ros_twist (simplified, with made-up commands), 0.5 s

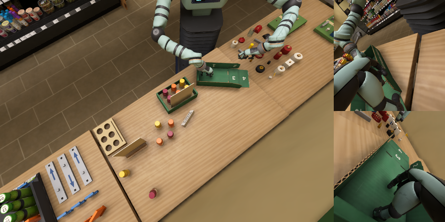R 523 11 15, 0 0 -100, 22 98 0, 33, tips 13 8 105, 13 70 106, 5 37 62. L 444 259 79, -1 0 -100, 6 100 0, 29, tips 13 -11 91, 13 -68 91, 5 -36 63. Base. Camera 1104 -210 956, -32 -6 -95, 0 100 -6

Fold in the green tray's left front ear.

right_twist: {linear: {x: 0.001, y: 0.000, z: -0.003}, angular: {x: 0.00, y: 0.00, z: 0.00}}
right_gripper: {position: 0.040}
right_thumb: {thumb_x: 0.000, thumb_y: 0.000, thumb_z: 0.000}
right_index: {index_x: 0.000, index_y: 0.003, index_z: -0.001}
right_middle: {middle_x: 0.000, middle_y: 0.000, middle_z: 0.000}
left_twist: {linear: {x: 0.046, y: 0.014, z: -0.086}, angular: {x: 0.00, y: 0.00, z: 0.02}}
left_gripper: {position: 0.029}
left_thumb: {thumb_x: 0.000, thumb_y: 0.000, thumb_z: 0.000}
left_index: {index_x: 0.000, index_y: 0.000, index_z: 0.000}
left_middle: {middle_x: 0.000, middle_y: 0.000, middle_z: 0.000}
cmd_vel: {linear: {x: 0.000, y: 0.000}, angular: {z: 0.000}}
